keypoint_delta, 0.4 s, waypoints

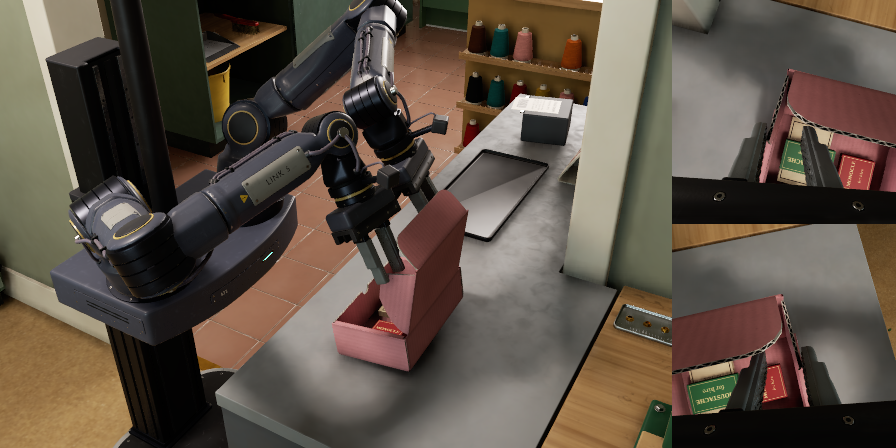R 50 696 933, 37 87 -33, -64 -2 -77, 30. L 138 694 1083, 47 86 -16, -37 3 -93, 30. Base. Camera 888, -2 55 84, 100 4 0

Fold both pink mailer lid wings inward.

R495470421443521516483522560 L567469544459523542440525485 B500500500
